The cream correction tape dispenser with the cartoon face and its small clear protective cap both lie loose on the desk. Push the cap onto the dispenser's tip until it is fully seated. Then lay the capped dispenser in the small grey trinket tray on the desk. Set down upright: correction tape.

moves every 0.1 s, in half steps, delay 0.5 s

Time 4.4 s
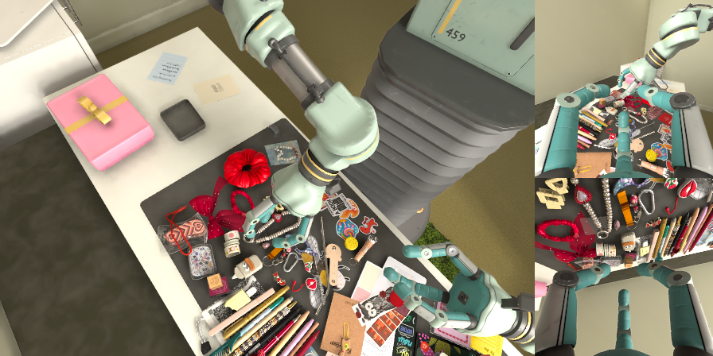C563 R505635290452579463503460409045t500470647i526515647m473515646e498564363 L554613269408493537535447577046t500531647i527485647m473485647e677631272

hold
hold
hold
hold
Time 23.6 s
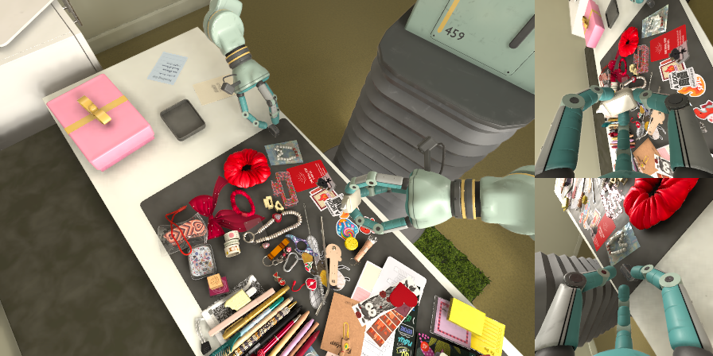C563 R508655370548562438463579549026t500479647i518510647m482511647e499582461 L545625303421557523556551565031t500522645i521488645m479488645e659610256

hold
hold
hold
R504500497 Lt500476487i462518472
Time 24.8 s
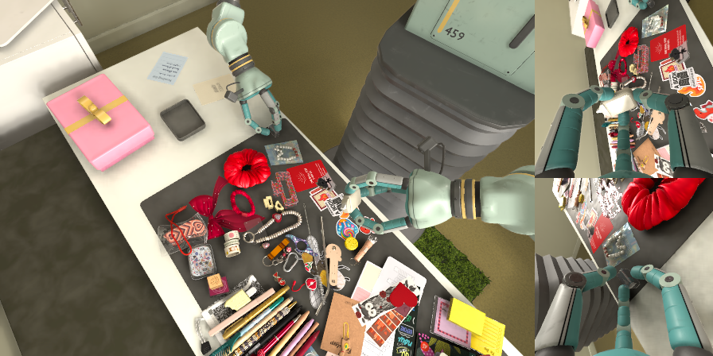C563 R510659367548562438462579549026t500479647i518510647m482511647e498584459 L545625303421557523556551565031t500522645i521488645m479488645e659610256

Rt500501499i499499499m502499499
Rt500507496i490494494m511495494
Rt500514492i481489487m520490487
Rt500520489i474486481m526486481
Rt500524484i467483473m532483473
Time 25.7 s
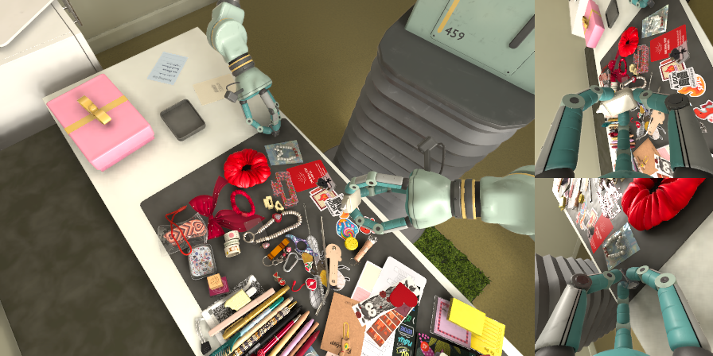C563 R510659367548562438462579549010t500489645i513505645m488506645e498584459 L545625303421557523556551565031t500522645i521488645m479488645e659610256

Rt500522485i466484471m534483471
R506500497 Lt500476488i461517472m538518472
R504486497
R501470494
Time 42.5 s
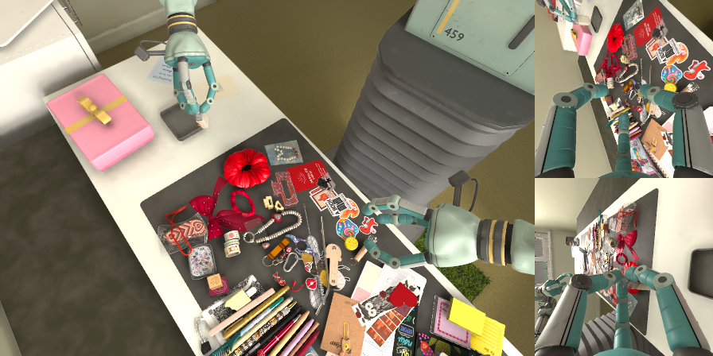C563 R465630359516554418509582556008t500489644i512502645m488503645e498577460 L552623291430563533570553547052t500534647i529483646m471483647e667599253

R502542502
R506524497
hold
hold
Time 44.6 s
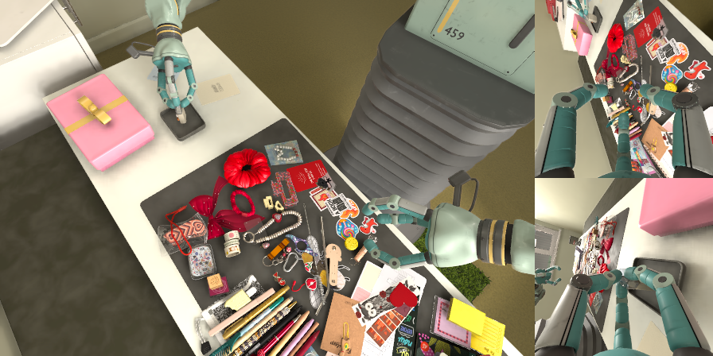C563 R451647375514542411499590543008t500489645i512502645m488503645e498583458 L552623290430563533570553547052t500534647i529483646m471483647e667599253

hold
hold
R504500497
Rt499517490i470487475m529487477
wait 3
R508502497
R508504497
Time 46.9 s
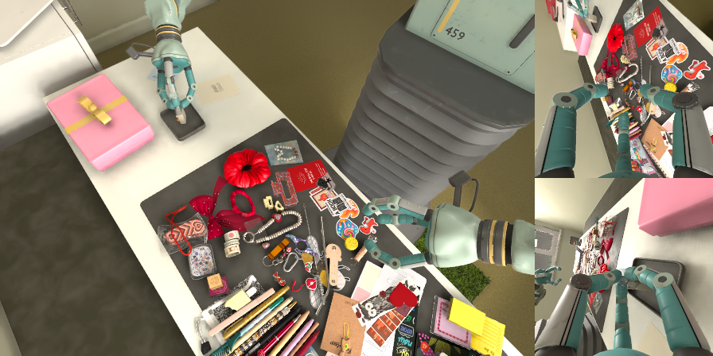C563 R450648375514542410500590543008t500488645i512502644m488503645e497583458 L552623290430563533570553547052t500534647i529483646m471483647e667599253

Rt499513493i477490483m522491485
Rt500504498i493497496m507497496
Rt500499500i501500500m499500500
Rt500498500i502501500m498501500
Rt500497500i502501500m498502500
Rt500496500i503503500m497503500
Rt500487501i510509501m490509501
Ri509509501m491508501
Ri506508501m493507501
hold
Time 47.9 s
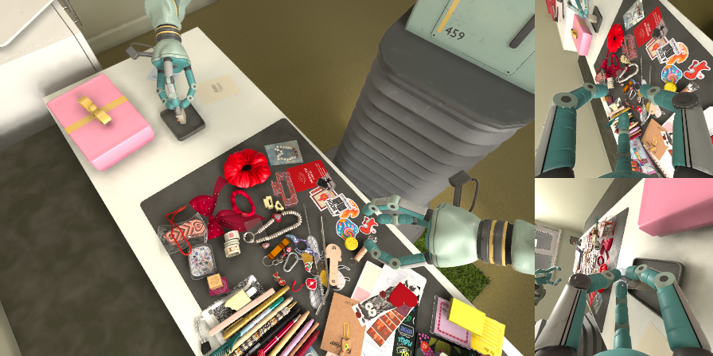C563 R450648375514542411500590543013t500486645i515503645m486503645e497583458 L552623290430563533570553547052t500534647i529483646m471483647e667599253

hold
hold
hold
hold
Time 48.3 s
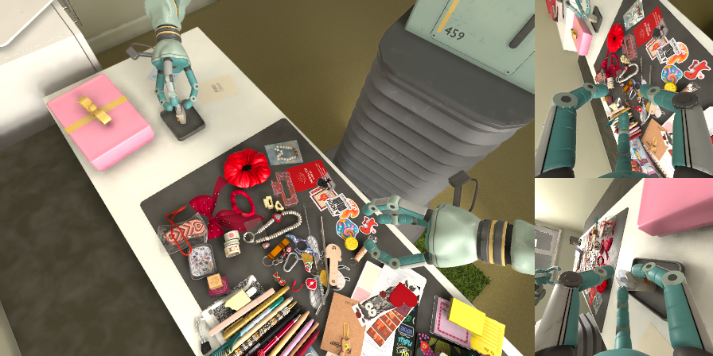C563 R450648375514542411500590543035t500474646i523511646m478511646e497583458 L552623290430563533570553547052t500534647i529483646m471483647e667599253

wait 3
R507496507
R506490519
R504480531
R503472539
R504458549500498500500
R505448557
R505444557
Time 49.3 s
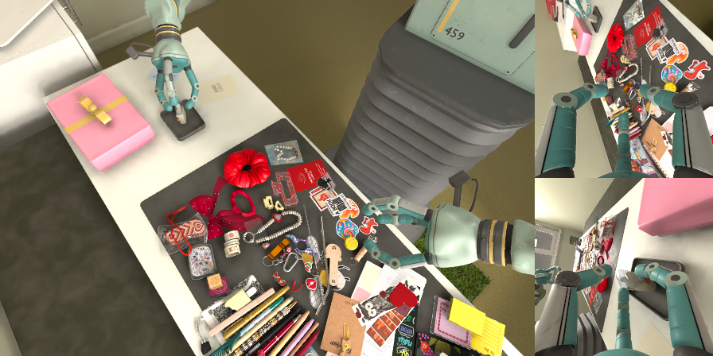C563 R450648375514542411500590543038t500472646i523513646m476513646e498583458 L552623290430563533570553547052t500534647i529483646m471483647e667599253

R508448551
R512458538500496498500
R513470524
R515482508
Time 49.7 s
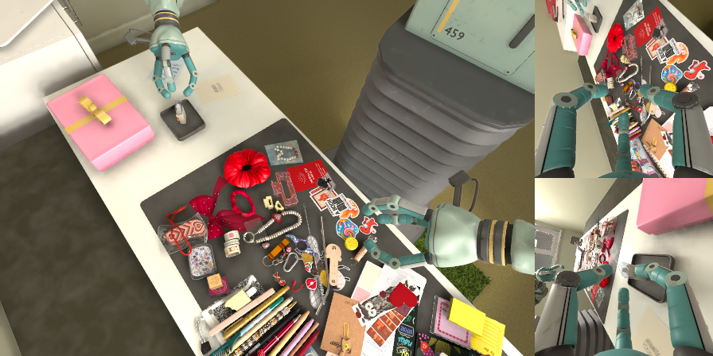C563 R449643383514542411500590543039t500472646i523513646m476513646e499580462 L552623290430563533570553547052t500534647i529483646m471483647e667599253

hold
hold
hold
hold
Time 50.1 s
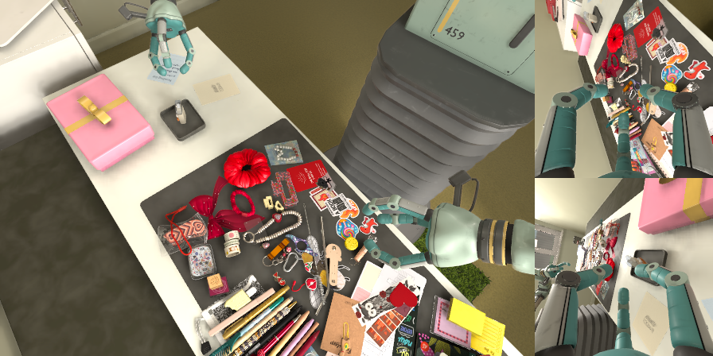C563 R448635392513543411500590543039t500472646i523513646m476513646e503576467 L552623290430563533570553547052t500534647i529483646m471483647e667599253

hold
R520500488
hold
hold
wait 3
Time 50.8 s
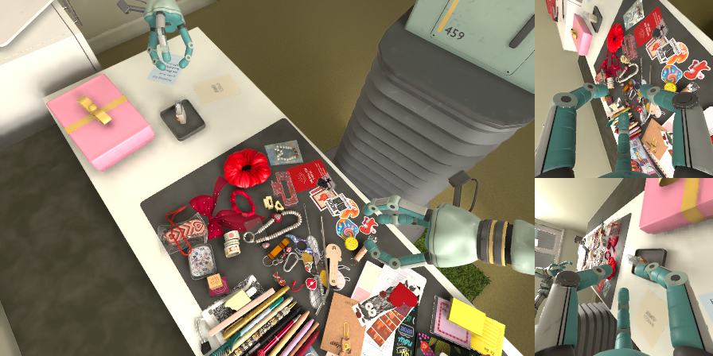C563 R447633394514543411500590543039t500472646i523513646m476513646e504575468 L552623290430563533570553547052t500534647i529483646m471483647e667599253

hold
hold
hold
hold
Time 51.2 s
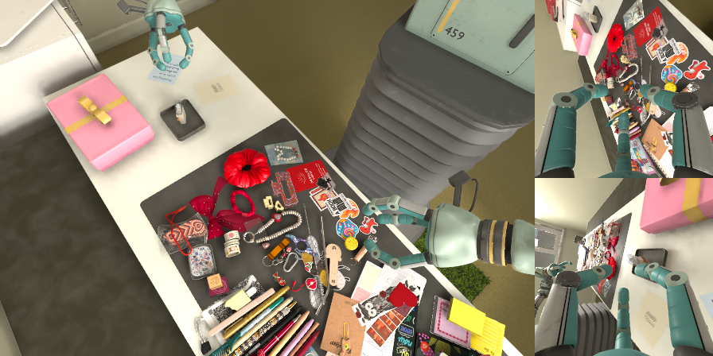C563 R448633394514543411500590543039t500472646i523513646m476513646e504575468 L552623290430563533570553547052t500534647i529483646m471483647e667599253

hold
hold
hold
hold
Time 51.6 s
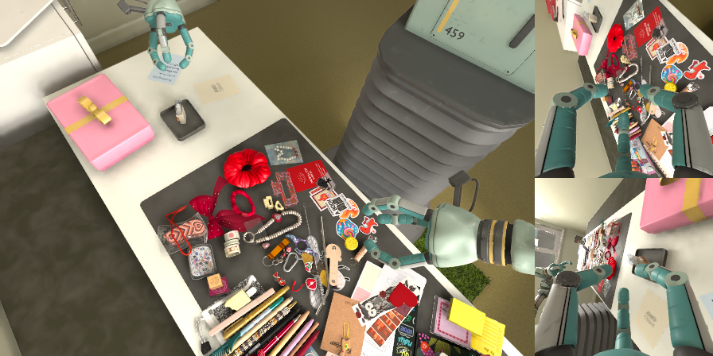C563 R448633394514543411500590543039t500472646i523513646m476513646e504575468 L552623290430563533570553547052t500534647i529483646m471483647e667599253

hold
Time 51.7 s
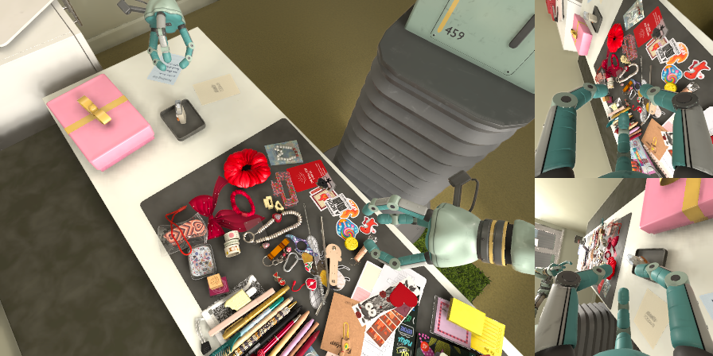C563 R448633394514543411500590543039t500472646i523513646m476513646e504575468 L552623290430563533570553547052t500534647i529483646m471483647e667599253

hold
hold
hold
hold
hold
hold
hold
hold
hold
hold
hold
hold
hold
hold
hold
hold
hold
hold
hold
hold
hold
hold
hold
R519500490
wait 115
done
